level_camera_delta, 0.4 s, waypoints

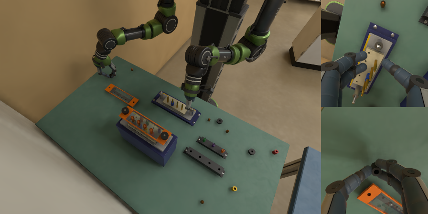R -308 723 673, 9 100 3, 96 -10 27, 6, tips 0 -12 145, 12 10 147, -12 11 147. L 124 649 427, 6 100 7, -29 8 -95, 26, tips 0 22 146, 12 -21 146, -12 -20 146. Base. Camera 763, -1 85 53, 100 2 0

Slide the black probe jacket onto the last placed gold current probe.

R580450450500482500494t500510496i500491497m500493497 L600510450501475501501t500500500i500500501m500499500 B500500500
